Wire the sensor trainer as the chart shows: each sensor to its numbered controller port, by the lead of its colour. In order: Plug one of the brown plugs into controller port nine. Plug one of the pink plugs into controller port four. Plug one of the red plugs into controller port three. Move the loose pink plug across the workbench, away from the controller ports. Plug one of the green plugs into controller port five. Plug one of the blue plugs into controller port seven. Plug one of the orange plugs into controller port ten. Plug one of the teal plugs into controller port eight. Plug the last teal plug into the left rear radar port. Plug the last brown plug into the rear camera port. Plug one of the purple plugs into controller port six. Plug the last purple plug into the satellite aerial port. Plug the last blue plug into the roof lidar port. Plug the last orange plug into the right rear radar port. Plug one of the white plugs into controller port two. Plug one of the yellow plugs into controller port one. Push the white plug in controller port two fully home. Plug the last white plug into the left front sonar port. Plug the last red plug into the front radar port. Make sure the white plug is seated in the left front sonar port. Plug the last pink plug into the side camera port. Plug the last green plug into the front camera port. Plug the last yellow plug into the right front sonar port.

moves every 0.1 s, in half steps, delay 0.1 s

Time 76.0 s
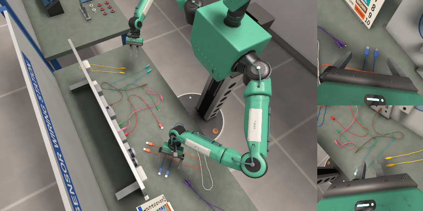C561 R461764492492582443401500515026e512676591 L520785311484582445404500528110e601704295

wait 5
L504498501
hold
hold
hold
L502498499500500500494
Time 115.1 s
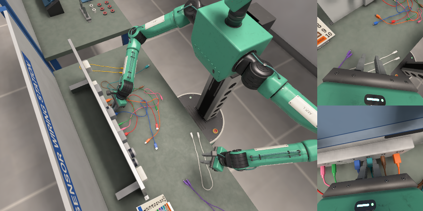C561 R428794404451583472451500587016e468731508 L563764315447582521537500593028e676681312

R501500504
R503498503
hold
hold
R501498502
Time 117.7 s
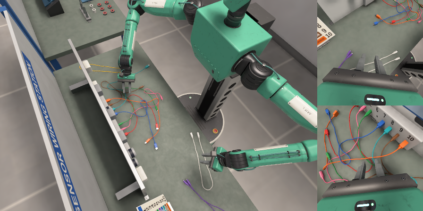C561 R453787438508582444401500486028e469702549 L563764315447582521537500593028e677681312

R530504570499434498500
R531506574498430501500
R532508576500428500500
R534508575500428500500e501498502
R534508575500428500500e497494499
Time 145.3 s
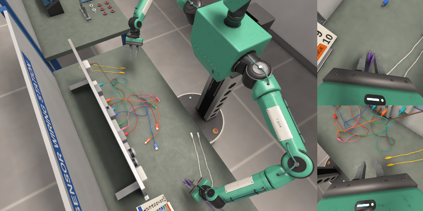C561 R461764492492582443401500515027e511674591 L548795288458582539568500573025e635688293

hold
hold
hold
L494506508500498500497
L486514515500500500494
L477522525
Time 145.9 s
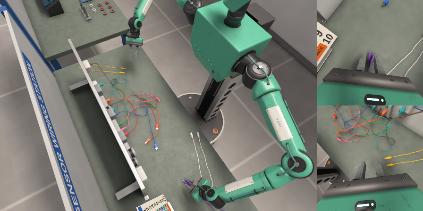C561 R461764492492582443401500515027e511674591 L547796289458582539568500573019e634689293

L470530531
L473532528
L483530518
L491524509e477510499
L499516504
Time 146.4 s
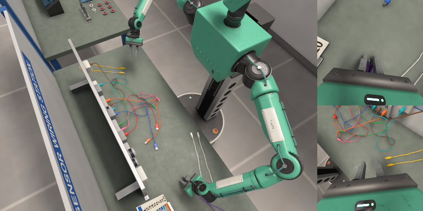C561 R461764492492582443401500515027e511674591 L541805295459582540568499573019e626694293

L504506499
L510502492
L516502486
L521502482
L523502482
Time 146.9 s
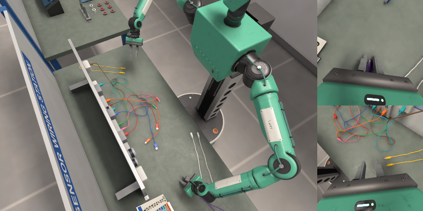C561 R461764493492582443401501515027e511674590 L542806294458582540568500573019e627695293

L523502482
L521502482
L516502486497500499500
L512502492
hold
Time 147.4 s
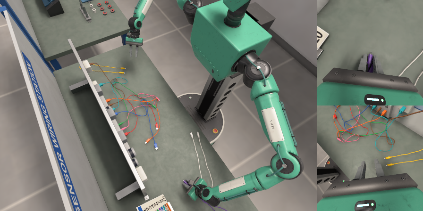C561 R461764493492582443401500515027e511674590 L546806290458581540568500573019e629695293

hold
hold
hold
hold
L501502502
L499502504
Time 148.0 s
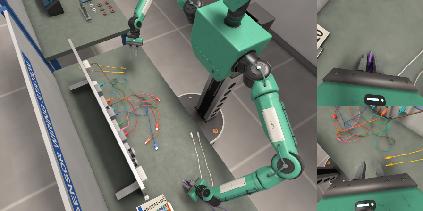C561 R461764493492582443401500515027e511674590 L546806290458582539568500573019e630695293

hold
hold
hold
L499502504500500500481
hold
hold
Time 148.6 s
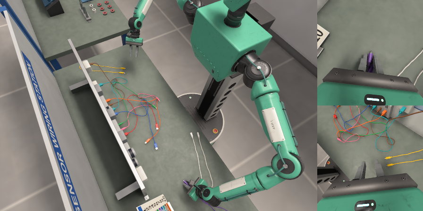C561 R461764492492582443401500515027e511674590 L546806290458582539568499573012e630694293

hold
hold
hold
hold
hold
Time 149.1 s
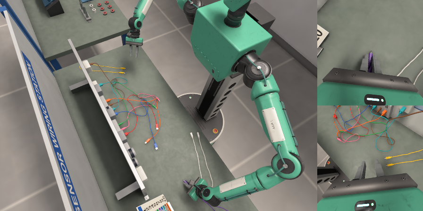C561 R461764493492582443401500515027e511674590 L546806290458582539568499573012e630694293

hold
L498494501
L500482500
L499464504
L497450509500498500500e516470499
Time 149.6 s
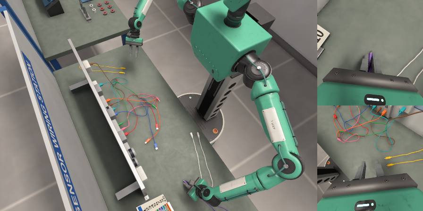C561 R461764492492582443401500515027e511674590 L546802290458582539568500573012e632692293

L485438524500494500500e516466499
L468432542500492500500e515468499
L453432560500490500500e506470498
L438432573501488502500
L434432579501486502500
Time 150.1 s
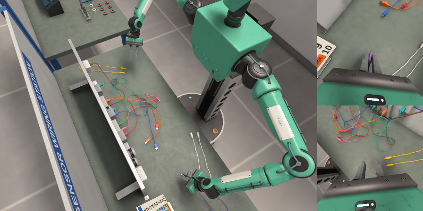C561 R461764492492582443401500515027e511674591 L536785303455582535561500579011e634684293

L434434581502484499500
L434446585502482499500e462488494
L434458587503478501500e451496493
L438476586503474501500e449508494
L443488582501472502500e446532497
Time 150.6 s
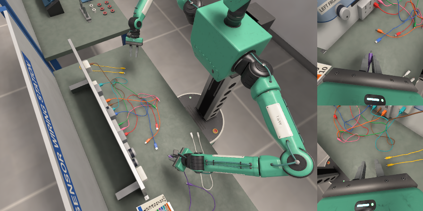C561 R461764492492582443401500515027e511674590 L517772325449582526545500589012e624681291

L444496586501470502500e446560501
L438500592501466502500e430576506
L434502598500462500500
L431502601501460502500
L430502599501460502500
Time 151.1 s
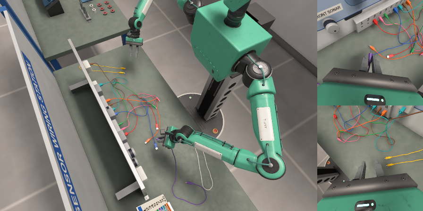C561 R461764493492582443401500515027e511674590 L499773351443582508514500599012e602700294

L431502601501462502500e368570548
L432506599501462502500e366562560
L431512595500462500500e369562575
L428520587500464500500e377560587
L425532580500464500500e389558598
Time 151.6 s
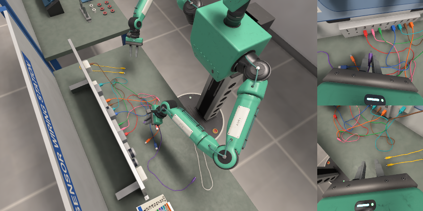C561 R460764493492582443401500515027e511674591 L481775376443581490482500598012e567718312

L424542570501466502500e404554604
L424548561499468503500e417548606
L427552547500472500500e432538599
L431548527500478500500e448526583
L437542506501486502500e463516561
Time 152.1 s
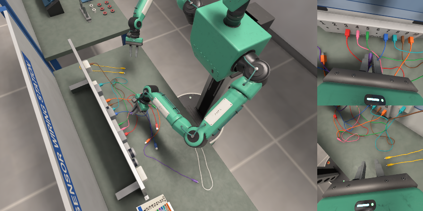C561 R460764493492582443401501515027e511674591 L458789394449581471451500587012e546730339

L443534487501494502500e475506540
L454526475
L464516474
L474508479
L485502486
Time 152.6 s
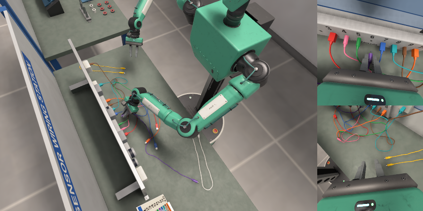C561 R461764493492582443401500515027e511674591 L446796390449581470449500586012e542730346

L493500492
hold
hold
hold
hold
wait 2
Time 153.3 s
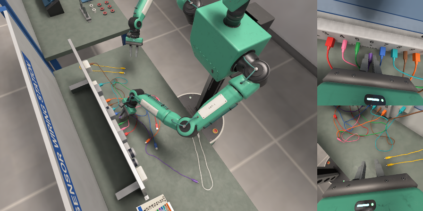C561 R460764493492582443401500515027e511674591 L444796389449581470449500586012e541730346

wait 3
L497498492
L489498487
L485496486
L485496486
L485498488
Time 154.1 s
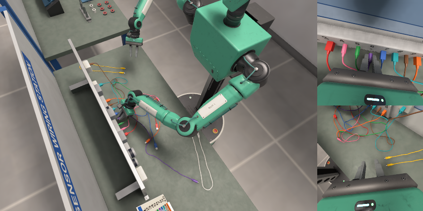C561 R460764493492582443401500515027e511674591 L441796386449581470449500586012e541730346

L489498491
hold
hold
hold
L489498493
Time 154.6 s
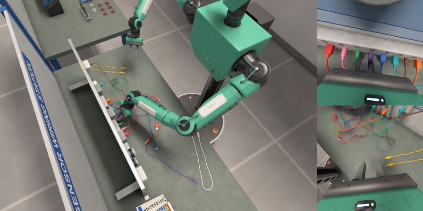C561 R461764493492582443401500515027e511674591 L440796385450581470449500586012e540729347

L484498489e488490508
L481498487
L481498487
L483498487
L483498487497500505500
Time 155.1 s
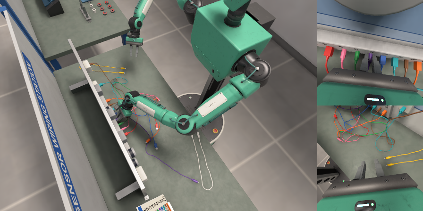C561 R461764493492582443401500515027e511674590 L439796385451582471449500586012e539728348

hold
hold
L494500494
L504500501
L507498502
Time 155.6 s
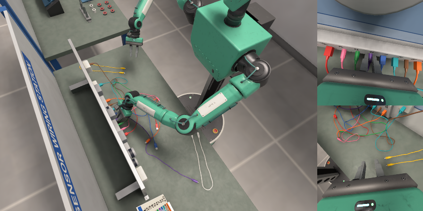C561 R460764493492582443401501515027e511674590 L439796385450581470449500586012e539728347

hold
R506496500501500502500
hold
hold
L503498501
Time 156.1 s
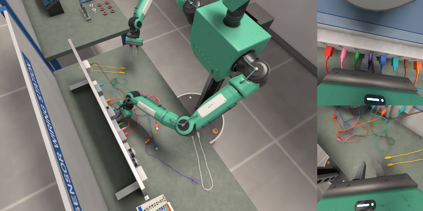C561 R460764493491582443401500515027e511674591 L439796385449581470449500586012e540729347

L502498499500500500512
hold
hold
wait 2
L507492502
L515484508
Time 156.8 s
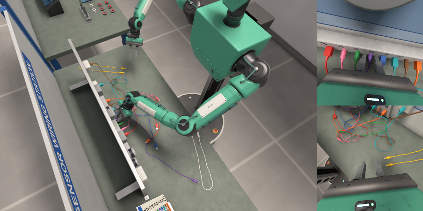C561 R461764493491582443401500515027e511674591 L439796385449581470449500586024e540729347

L532472515
L548466518500496500500e509494478
L566466509500488500500e516498473
L581472496500482500500e526506470
L591484470500470500500e535512465
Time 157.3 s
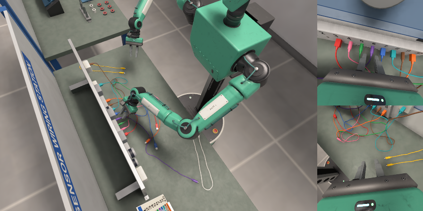C561 R461764493491582443401500515027e511674591 L451788388451581467444500583024e544729340

L594494446501460497500
L592502429501452497500
L593506418500448500500e552522466
L594508414500448500500e553516463
L594506414500448500500e556516465
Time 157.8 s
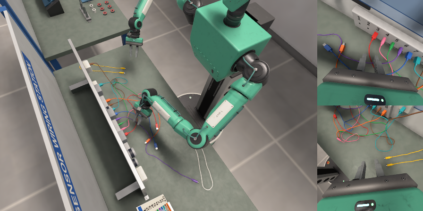C561 R461764493491582443401500515027e511674591 L478788369470581450414499551024e558734329

L594506414499446498500e559518468
L594508414499446498500e561516469
L594508416502446499500e566512470
L592506416502448499500e568510469
L592506416500448500500e568506471
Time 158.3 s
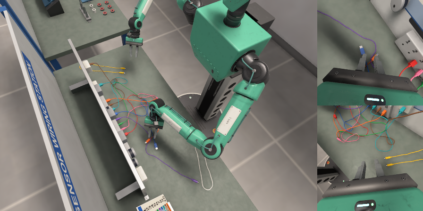C561 R461764493491582443401500515027e511674591 L503790346498582442400500503024e577737319

L592508416499448498500e571504472
L592506416499448498500e571500472
L592508416500448500500e573496473
L592506416500448500500e576492475
L592506416500448500500e575488477
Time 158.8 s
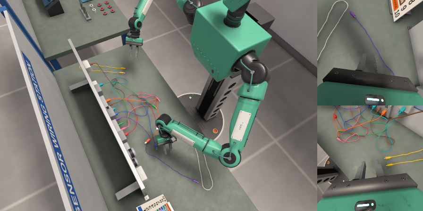C561 R461764493491582443401500515027e511674591 L526792325523582447409500460024e598737312

L592506416500450500500e573484478
L589506420500452500500e570482481
L580506429500456500500e560482484
L566504440500462500500
L547502457500472500500
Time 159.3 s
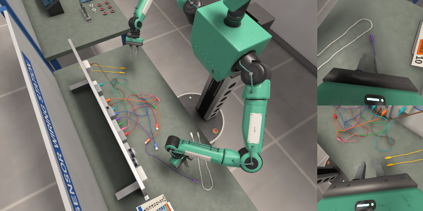C561 R461764492491582443401500515027e511674591 L550794302545582464438500421024e616732307

L531500473500484500500
L515500489500494500500
L506500498500498500500
hold
L502498499
